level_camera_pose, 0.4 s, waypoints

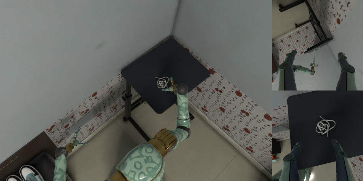R 247 1411 773, -29 81 51, 87 0 50, 61, tips 0 -38 100, 0 34 102. L -248 1475 481, 53 45 72, -52 -50 70, 82, tips 0 47 97, 0 -46 98. Camera 2291, 3 88 47, 100 -4 0
R562853443471581551587500550061t500500500i500500500 L438869370553545572448450570082t500500500i500500500

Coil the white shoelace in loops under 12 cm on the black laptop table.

R558849437470577556588500548083t500487496i500516495 L438869370553545572448450570083t500503500i500497499
